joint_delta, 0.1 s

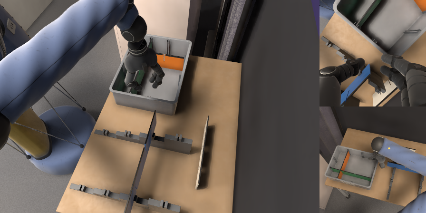R joints -13 111 24 123 -84 19 135, 551 -541 252, 8 0 -100, 100 -6 8, 36, tips 0 -30 177, 15 28 178, -15 29 178. Torso joints 605. Base. Camera 362 -1062 928, 23 50 -83, 89 -45 -2

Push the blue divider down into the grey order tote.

R575502413494500502518499t500500500i500500500m500500500 B500500500
